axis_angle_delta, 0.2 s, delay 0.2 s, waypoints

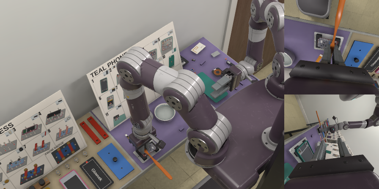R 271 -93 135, 0 100 -1, 1 1 100, 40. L 303 255 35, 1 1 -100, 0 100 1, 12. Base. Camera -296 679 1401, 48 -35 -81, -63 -77 -4

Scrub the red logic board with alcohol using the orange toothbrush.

right position: 0.0 0.0 0.0; rotation: 0.47 -0.83 -0.29 0.2
left position: 0.0 -0.5 -0.3; rotation: -0.28 0.95 -0.13 0.8; gripper: 0.0
base: 0.1 0.0 0.0
